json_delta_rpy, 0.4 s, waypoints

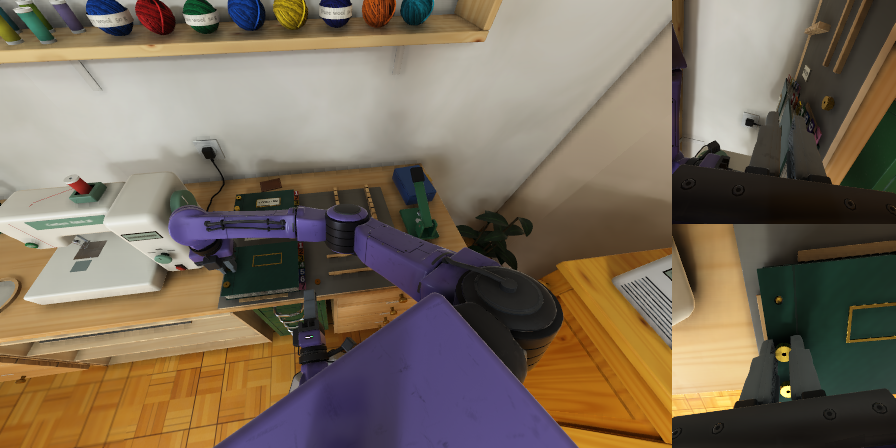R 518 82 825, 0 0 -100, -32 -95 0, 16. L 318 -82 828, 91 -41 0, -4 -9 -99, 13. Base. Head -31 54. Camera 113 -38 1425, 50 -31 -81, -52 -85 0

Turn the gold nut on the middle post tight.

{"right": {"position": {"x": 0.1, "y": 0.0, "z": -0.1}, "rotation": {"roll": -0.5, "pitch": -0.1, "yaw": -58.1}, "grip": 0.10}, "left": {"position": {"x": -0.1, "y": 0.0, "z": -0.1}, "rotation": {"roll": 0.0, "pitch": -0.1, "yaw": 0.0}}}
